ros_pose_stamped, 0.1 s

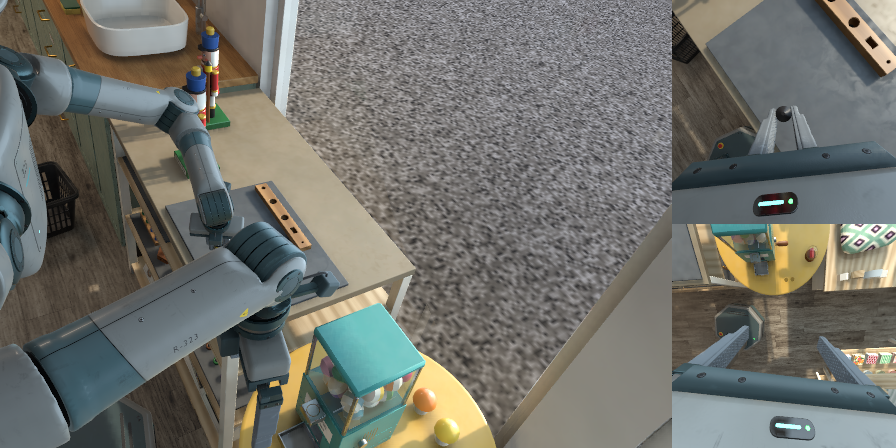R 408 -497 482, 0 0 -100, 0 -100 0, 128. L 499 175 76, 12 41 -91, 96 -28 0, 26. Base. Camera 284 -872 1168, 35 66 -67, 93 -33 16
right_pose: {position: {x: 0.4079, y: -0.4967, z: 0.4822}, orientation: {x: -1.000, y: 0.000, z: 0.001, w: 0.001}}
right_gripper: {position: 0.1280}
left_pose: {position: {x: 0.4986, y: 0.1752, z: 0.0757}, orientation: {x: -0.781, y: -0.585, z: -0.175, w: 0.129}}
left_gripper: {position: 0.0264}
base: {forward: 0.0000, left: 0.0000, turn_left: 0.000}

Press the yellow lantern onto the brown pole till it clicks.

right_pose: {position: {x: 0.4079, y: -0.4962, z: 0.4823}, orientation: {x: -1.000, y: 0.000, z: 0.000, w: 0.001}}
left_pose: {position: {x: 0.4986, y: 0.2309, z: 0.1050}, orientation: {x: -0.781, y: -0.586, z: -0.174, w: 0.131}}
left_gripper: {position: 0.0005}
base: {forward: 0.0000, left: 0.0000, turn_left: -0.001}
